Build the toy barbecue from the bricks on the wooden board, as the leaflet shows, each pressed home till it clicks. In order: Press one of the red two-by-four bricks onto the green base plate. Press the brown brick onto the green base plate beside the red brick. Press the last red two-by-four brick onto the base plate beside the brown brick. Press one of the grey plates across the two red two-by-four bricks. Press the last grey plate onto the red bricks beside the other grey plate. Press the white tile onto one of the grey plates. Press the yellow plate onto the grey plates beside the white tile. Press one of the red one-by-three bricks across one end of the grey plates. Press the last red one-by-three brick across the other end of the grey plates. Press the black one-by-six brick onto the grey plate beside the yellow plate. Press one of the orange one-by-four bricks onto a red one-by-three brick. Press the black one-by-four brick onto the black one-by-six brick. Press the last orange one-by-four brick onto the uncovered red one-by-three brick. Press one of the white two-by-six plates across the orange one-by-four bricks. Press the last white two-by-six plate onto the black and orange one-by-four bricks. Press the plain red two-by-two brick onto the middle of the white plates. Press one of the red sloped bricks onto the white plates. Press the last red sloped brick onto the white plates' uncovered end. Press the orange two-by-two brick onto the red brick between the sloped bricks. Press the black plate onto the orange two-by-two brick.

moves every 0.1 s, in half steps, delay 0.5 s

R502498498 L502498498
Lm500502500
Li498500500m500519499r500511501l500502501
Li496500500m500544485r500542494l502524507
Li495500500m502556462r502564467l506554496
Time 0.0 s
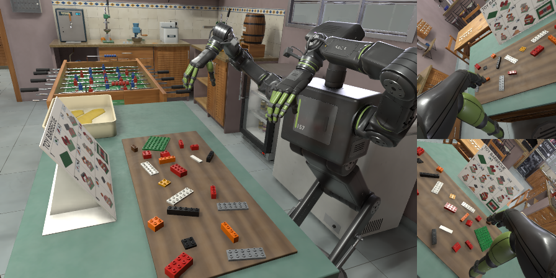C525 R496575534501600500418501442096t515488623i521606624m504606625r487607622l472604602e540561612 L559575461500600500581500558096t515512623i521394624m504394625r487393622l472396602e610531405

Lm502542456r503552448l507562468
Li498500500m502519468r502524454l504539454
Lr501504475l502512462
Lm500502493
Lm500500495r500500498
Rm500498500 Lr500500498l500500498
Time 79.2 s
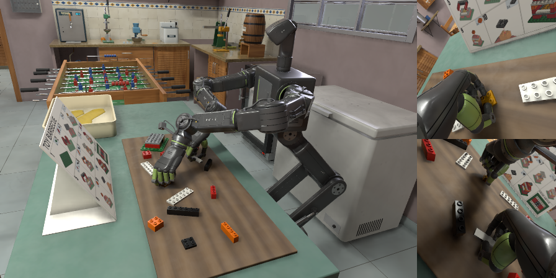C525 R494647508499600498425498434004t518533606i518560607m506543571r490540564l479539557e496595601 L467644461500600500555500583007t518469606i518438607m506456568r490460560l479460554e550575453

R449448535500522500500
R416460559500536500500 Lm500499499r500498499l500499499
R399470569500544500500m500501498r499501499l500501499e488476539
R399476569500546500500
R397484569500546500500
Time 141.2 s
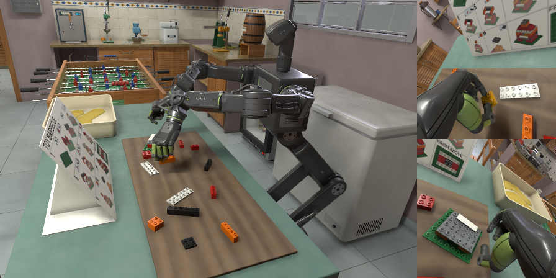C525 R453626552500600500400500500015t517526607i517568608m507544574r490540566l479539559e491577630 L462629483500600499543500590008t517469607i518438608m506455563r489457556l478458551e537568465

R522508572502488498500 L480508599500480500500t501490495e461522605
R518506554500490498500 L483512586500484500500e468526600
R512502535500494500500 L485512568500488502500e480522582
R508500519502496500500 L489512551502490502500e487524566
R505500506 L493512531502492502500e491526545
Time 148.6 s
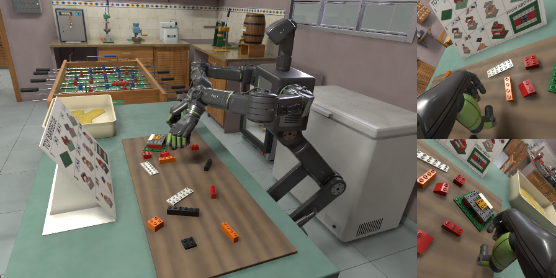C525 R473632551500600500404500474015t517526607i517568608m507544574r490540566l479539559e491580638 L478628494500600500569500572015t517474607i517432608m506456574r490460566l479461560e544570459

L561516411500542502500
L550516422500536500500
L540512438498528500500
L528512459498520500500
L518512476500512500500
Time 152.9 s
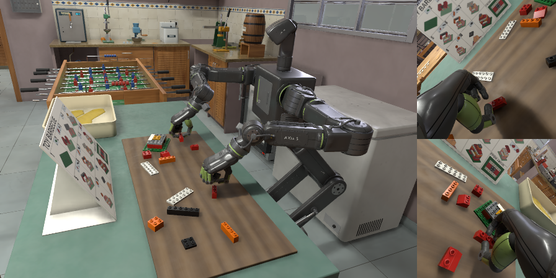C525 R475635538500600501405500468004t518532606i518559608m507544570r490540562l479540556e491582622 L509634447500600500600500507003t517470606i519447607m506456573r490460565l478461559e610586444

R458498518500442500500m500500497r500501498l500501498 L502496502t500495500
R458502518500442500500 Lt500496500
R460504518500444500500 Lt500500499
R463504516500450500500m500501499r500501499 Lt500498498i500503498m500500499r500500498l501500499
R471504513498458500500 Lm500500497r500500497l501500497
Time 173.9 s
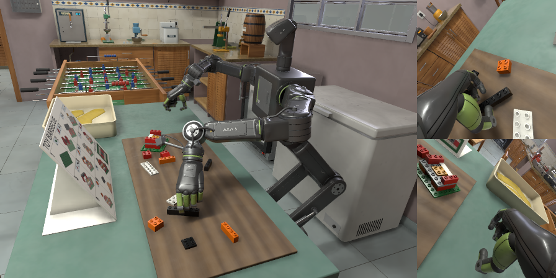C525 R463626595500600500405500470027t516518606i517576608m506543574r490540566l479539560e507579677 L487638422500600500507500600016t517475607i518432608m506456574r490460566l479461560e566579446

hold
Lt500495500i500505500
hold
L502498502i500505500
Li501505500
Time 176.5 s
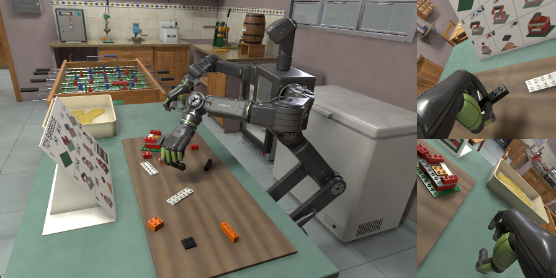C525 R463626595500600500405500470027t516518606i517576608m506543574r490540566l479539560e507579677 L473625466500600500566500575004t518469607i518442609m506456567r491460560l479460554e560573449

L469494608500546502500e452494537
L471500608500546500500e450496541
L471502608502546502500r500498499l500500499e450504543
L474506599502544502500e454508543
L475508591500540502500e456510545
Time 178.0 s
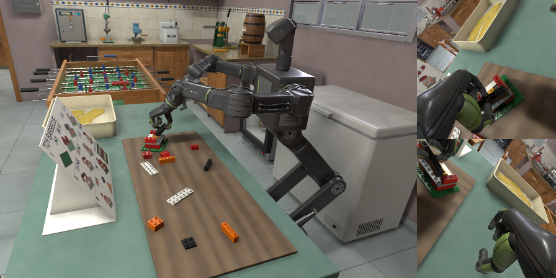C525 R463626595500600500405500470027t516518606i517576608m506543574r490540566l479539560e507579677 L452627537501600500598499480005t518469607i518443609m506455563r490457556l478458551e528573475

L502498498
L502498496
hold
hold
Lt499497498i502509495
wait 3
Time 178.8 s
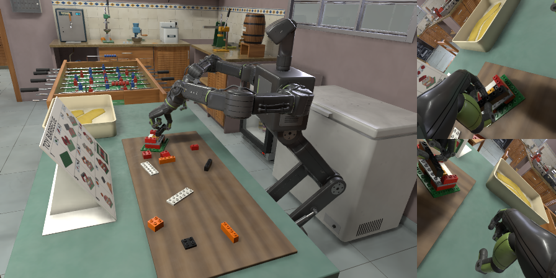C525 R463626595500600500405500470027t516518606i517576608m506543574r490540566l479539560e507579677 L451627536500600500598500480005t518469607i518443609m506455563r490457556l478458551e528573474

hold
hold
L502500500500492502500
L502504500500484504500
L500506502498480504500
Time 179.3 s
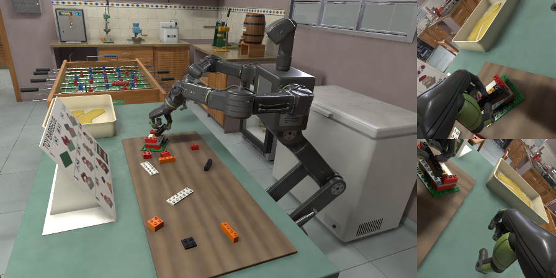C525 R463626595500600500405500470027t516518606i517576608m506543574r490540566l479539560e507579677 L451627536500600500598500480005t518469607i519443609m506455563r490457556l478458551e528573474

L500508502498482502500
L502514500500488500500
L502522500500496500500
L500520498
L498512498
L498504498
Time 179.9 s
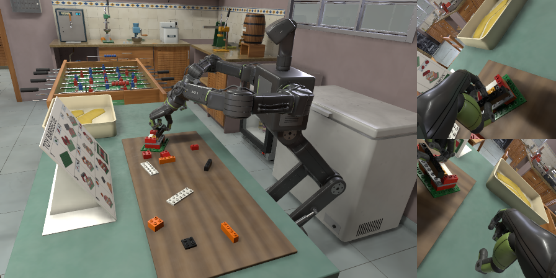C525 R463626595500600500405500470027t516518606i517576608m506543574r490540566l479539560e507579677 L451628537498600500599502490005t518469607i519443609m506455563r490457556l478458551e527573475

L500504498
L502504496
L502504496
L502504496
L502504498
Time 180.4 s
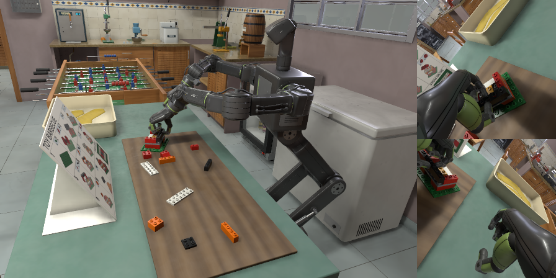C525 R463626595500600500405500470027t516518606i517576608m506543574r490540566l479539560e507579677 L450633537498600499600502495005t518469607i519443609m506455563r490457556l478458551e526576476

hold
hold
hold
L504508498t499493496i502513492m500500501r500500501l501500501e500500500
L504512498t500487493i503518488e498500502
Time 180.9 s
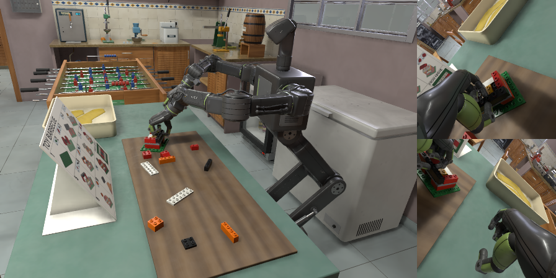C525 R463626595500600500405500470027t516518606i517576608m506543574r490540566l479539560e507579677 L450634536498600499600502495005t518469607i519443609m506455563r490457556l478458551e526577476

L502516498i503518487
L502520500r500500499
L502526498i503518488m500500499l500500499
L502528498
L502526498t502485491i503518489
L502524498
L502514498
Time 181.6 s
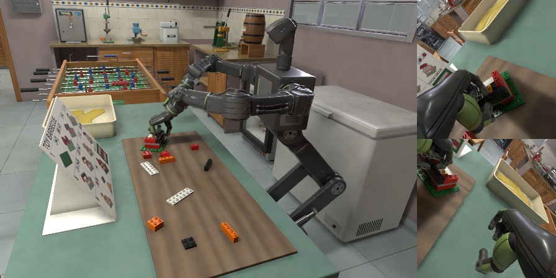C525 R463626595500600500405500470027t516518606i517576608m506543574r490540566l479539560e507578677 L450635536498600499600502495004t518468607i520442609m506455564r490457557l479458551e526576476

L504506498
L504504498
hold
hold
L504508498
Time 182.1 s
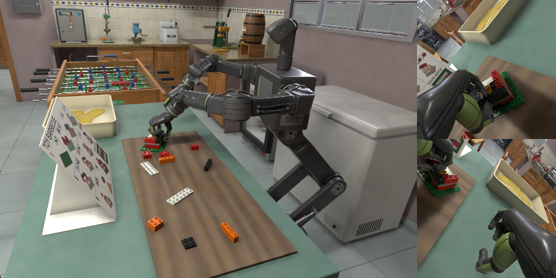C525 R464626595500600500405500470027t516518606i517576608m506543574r490540566l479539560e507579677 L450635536497600500600503495005t517468607i519442608m506455563r490457556l478458551e526577476

L504512498
L502518498
L502524498
L502530498
L502536498
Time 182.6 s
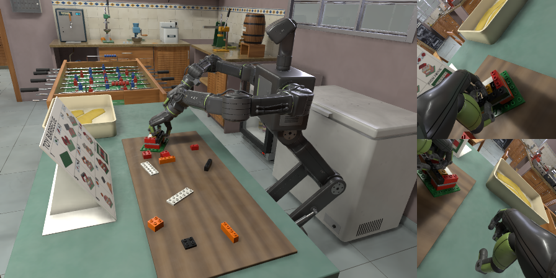C525 R463626595500600500405500470027t516518606i517576608m506543574r490540566l479539560e507579677 L450635536498600499600502495004t517468607i519442609m506455563r490457556l478458551e526577476

hold
L502534498
L502522498
L502510498
L502508498
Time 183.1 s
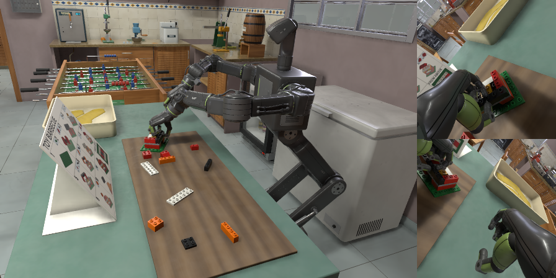C525 R464625595500600500405500470027t516518606i517576608m506543574r490540566l479539560e507579677 L450635536496600500600504495004t517468607i519442608m506455563r490457556l478458551e526577476

hold
hold
L504506498t501489493i502514492
L504504498t500496498i500505498
L504500498t500501500i500499500
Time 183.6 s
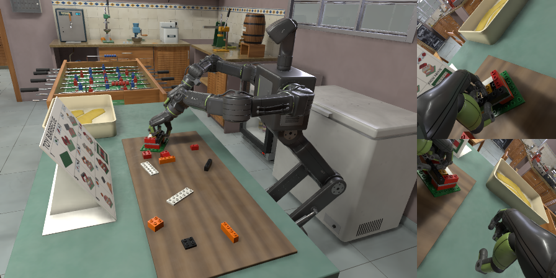C525 R463626595500600500405500470027t516518606i517576608m506543574r490540566l479539560e507579677 L450635536497600500600503495004t517468607i519442608m506455563r490457556l478458551e526577476

L504494498t500504500i500497500
L504484498t500506500i500495500e500486502
L506474495t500509500i499489499m500501505r500502504l500501503
L512466485500498500500t500504499i499492499m500501506r500501504
L520464464500496500500t500500499i499495499m500500507r500502507l501502506
L533474432500492500500t500498500i499500500m500500506l500501503
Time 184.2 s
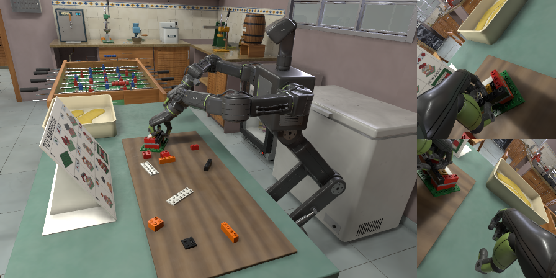C525 R463626595500600500405500470027t516518606i517576608m506543574r490540566l479539560e507579677 L450635536498600499600502495005t517468607i519441609m506455563r490457556l478458551e526577476

L547484407500488500500m500500505r500500504e561494431
L554490396502488500500r500500502l500500502e571494430
L553492394502488500500m500500502r500500502
L552496396500486498500
L550498398500486498500r500500502l500500502
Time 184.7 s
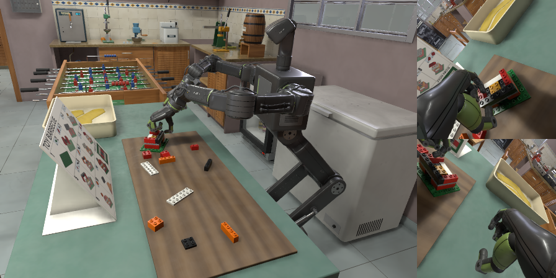C525 R463626595500600500405500470027t516518606i517576608m506543574r490540566l479539560e507579677 L453628530498600499600502497016t517475606i518431607m506456569r490459561l479460555e529573473

L552498398500488498500
L552500398500488498500e586508459
L552500396500488500500l501500501e587506467
L550500398500488500500
L552504398500486498500
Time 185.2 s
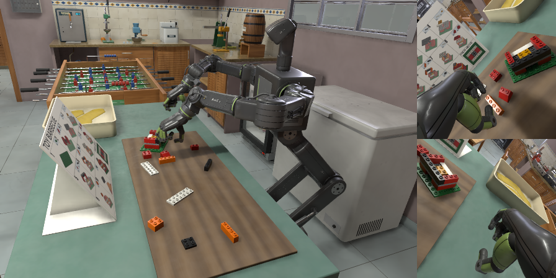C525 R463626595500600500405500470027t516518606i517576608m506543574r490540566l479539560e507579677 L467626502498600499600502510015t517474607i517432608m506456574r490459565l478460558e549573455

L552506396500486500500
L550508396500488500500
L550506398500488500500
L550508398500486500500
L550510400500486500500
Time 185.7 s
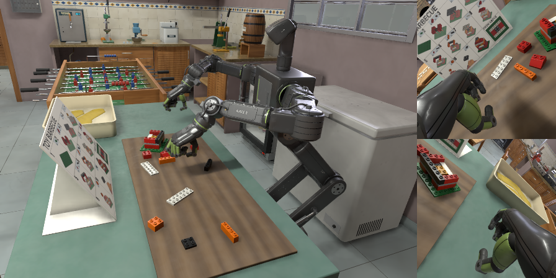C525 R463626595500600500405500470027t516518606i517576608m506543574r490540566l479539560e507579677 L482627473499600500598501522015t517474607i517432608m506456574r490459566l479461560e573576444

L550512398500488498500
L550512398498488498500
L550514398498486500500
L550514400500486500500
L547514407500488500500
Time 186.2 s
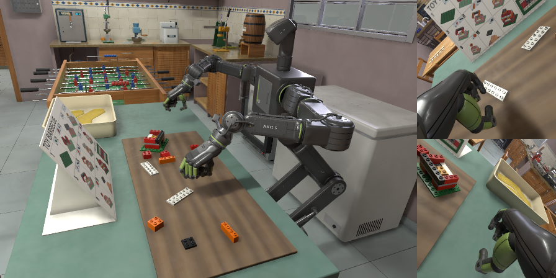C525 R463626595500600500405500470027t516518606i517576608m506543574r490540566l479539560e507579677 L496630444499600500594501534015t517474607i517432608m506456574r490459566l479461560e595582442

L543512413500490500500
L535510430500492500500
L527510449498492500500
L517510468498494500500
L510510483
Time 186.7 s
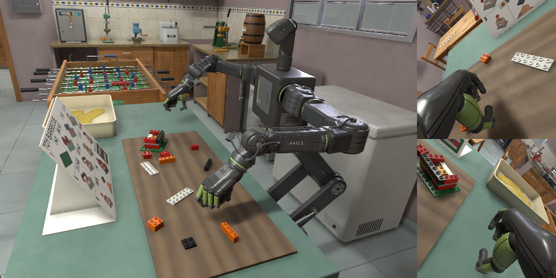C525 R463626594500600500405500470027t516518606i517576608m506543574r490540566l479539560e507579677 L511634416500600501589500545015t517474607i517432608m506456574r490459566l479461560e606584443

hold
hold
hold
hold
hold
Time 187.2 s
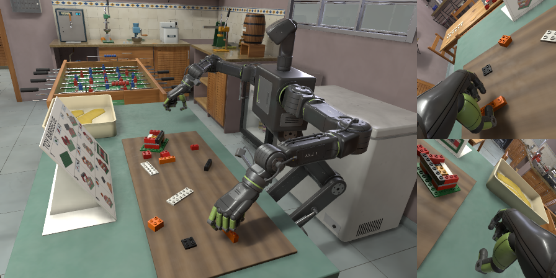C525 R463626595500600500405500470027t516518606i517576608m506543574r490540566l479539560e507579677 L518638400500600500586500551015t517474607i517432608m506456574r490459566l479461560e609585444

L500496504
hold
L500496504
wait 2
L511506507
L517514510
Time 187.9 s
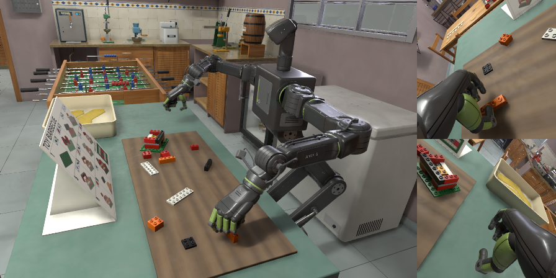C525 R463626595500600500405500470027t516518606i517576608m506543574r490540566l479539560e507579677 L518639400500600500586500551015t517474607i517432608m506456574r490459566l479461560e609585444

L513516507
L504514504
L502510502
L500506502
hold
hold
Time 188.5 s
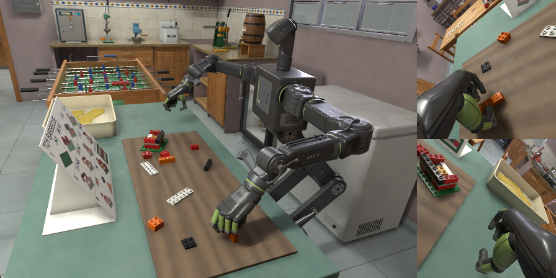C525 R463626595500600500405500470027t516518606i517576608m506543574r490540566l479539560e507579677 L520641401500600500586500551015t517474607i517432608m506456574r490459566l479461560e610585444

hold
Lt500495500i500505500
hold
Li500505500
Li501505500
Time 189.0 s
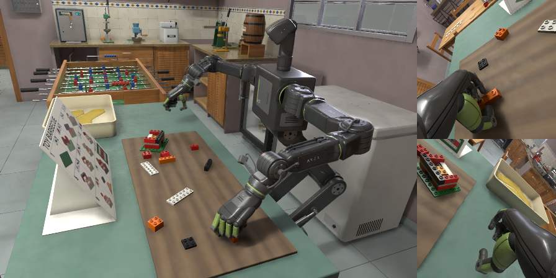C525 R463626595500600500405500470027t516518606i517576608m506543574r490540566l479539560e507579677 L521644401500600500586500551015t517474607i517432608m506456574r490459566l479461560e611585444

L502496502t500499500i501505500
Lt500503500i501505500
Li500505500
L500494502t500499499i500501499
L500486502t500495498i500503498m500500499r500500498l500500499
L500474504t501492497i501504497m500500497r500500497l500500497
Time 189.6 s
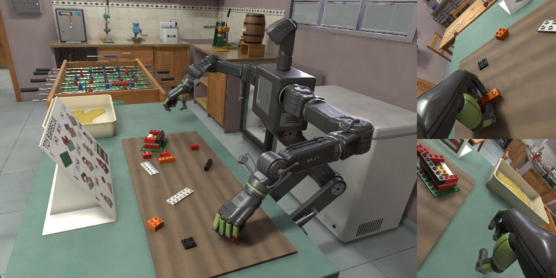C525 R463626595500600500405500470027t516518606i517576608m506543574r490540566l479539560e507579677 L520644401500600500586500551007t517469607i518438608m506456574r490459566l479461560e611585444

L499456510498498500500i501506497
L490444523498496500500t500494498i501507497m500500497r500500497
L470454557500488500500t500495498m500500497r500500497l501500498
L449468592502480498500m500500497l501499498
L439476609500478498500m500500497r499500497l501499498
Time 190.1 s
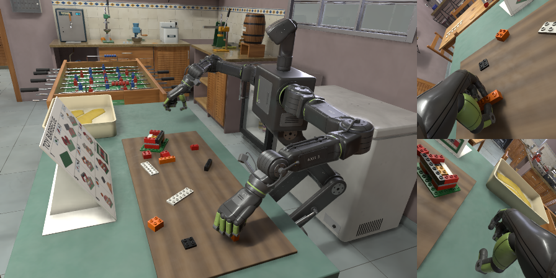C525 R463626594500600500405500470027t516518606i517576608m506543574r490540566l479539560e507579677 L521642401500600500586500551005t517469606i518442608m506456573r490459565l479461559e611585444

L439480609500478500500m500500497l500500498
L441482609502476500500m500500497r500500497l500500498
L441482607502476500500
Re500500498 L439482609500478500500m500500497r500499497l500499498e401484500
L441484611500478498500e392482507
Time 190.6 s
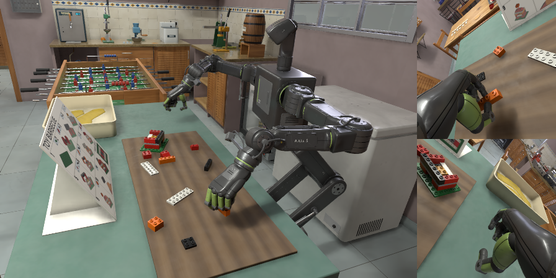C525 R463626595500600500405500470027t516518606i517576608m506543574r490540566l479539560e507579677 L512631416500600500580500560004t518468607i518441608m506456568r491459561l479460555e609584444

L441484609500476498500e381480518
L441488609500476500500m500499499r500499499l500499499
L441488607500476500500
L441492607500478500500
L439494609500478500500e380486567
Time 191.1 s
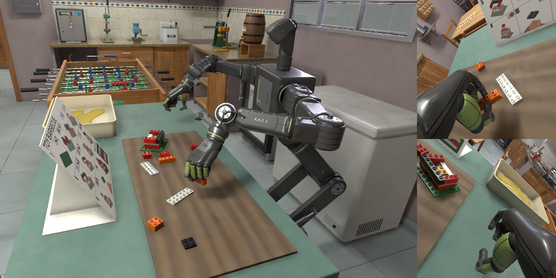C525 R463626594500600500405500470027t516518606i517576608m506543574r490540566l479539560e507579677 L494627445500600500565501576004t518468607i518441608m507456564r490459557l479459552e588582442

L439496609502476500500
L439496607500476500500
L441502609500478498500e404478600
L441500609500478500500e415458613
L440498605500478502500e424478620
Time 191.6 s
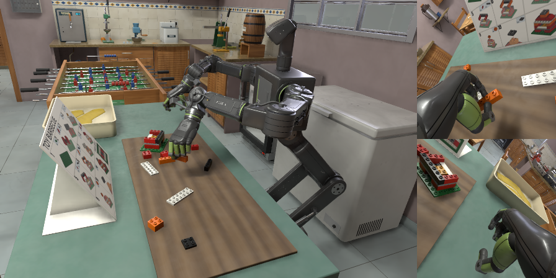C525 R463626595500600500405500470027t516518606i517576608m506543574r490540566l479539560e507579677 L477624475500600499546501589004t518468607i518441608m506455563r490458556l478458551e555578451

L444502600500480502500e436500621
L449504592500480500500
L457504573500484500500
L468506556500488502500
L481508534500492502500
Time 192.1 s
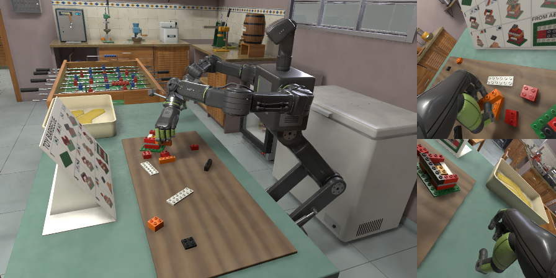C525 R463626595500600500405500470027t516518606i517576608m506543574r490540566l479539560e507579677 L459624505500600500525500597004t518468607i518441608m506455563r490458556l478458551e526572477

L492510517
hold
L502500500500500502500
hold
hold
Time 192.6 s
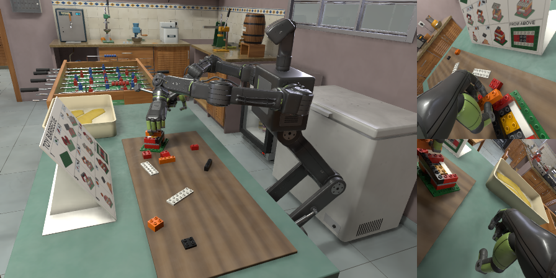C525 R463626595500600500405500470027t516518606i517576608m506543574r490540566l479539560e507579677 L446626526501600500510500600004t518468607i518441608m506455563r490458556l478458551e513574507

L502498498
hold
hold
hold
hold
hold
